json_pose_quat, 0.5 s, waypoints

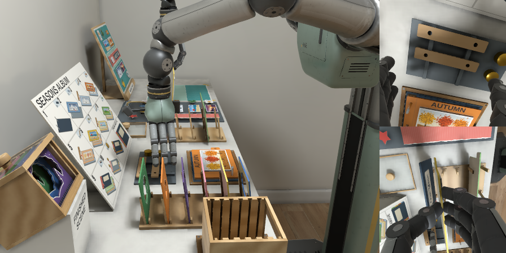R 572 -95 239, -7 1 -100, -100 4 7, 0, tips 0 -8 144, 23 5 146, 0 6 146, -23 6 146. L 621 214 67, -1 0 -100, 12 -99 0, 126, tips 0 75 145, 23 -73 146, 0 -74 146, -23 -73 146. Base. Camera 628 1124 471, -9 -93 -35, -100 9 1
{"right": {"position": [0.572, -0.095, 0.239], "rotation": [0.021, 0.692, -0.721, -0.027], "gripper": 0.000, "thumb": [0.000, -0.008, 0.144], "index": [0.023, 0.005, 0.146], "middle": [0.000, 0.006, 0.146], "ring": [-0.023, 0.006, 0.146]}, "left": {"position": [0.621, 0.214, 0.067], "rotation": [0.002, -0.998, -0.063, 0.004], "gripper": 0.126, "thumb": [0.000, 0.075, 0.145], "index": [0.023, -0.073, 0.146], "middle": [0.000, -0.074, 0.146], "ring": [-0.023, -0.073, 0.146]}, "base": [0.000, 0.000, 0.000]}

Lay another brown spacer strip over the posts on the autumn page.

{"right": {"position": [0.572, -0.095, 0.268], "rotation": [0.023, 0.691, -0.722, -0.027], "thumb": [0.000, 0.020, 0.126], "index": [0.023, -0.012, 0.137], "middle": [0.000, -0.013, 0.137], "ring": [-0.023, -0.008, 0.138]}, "left": {"position": [0.638, 0.211, 0.067], "rotation": [0.003, -1.000, 0.018, -0.002]}}
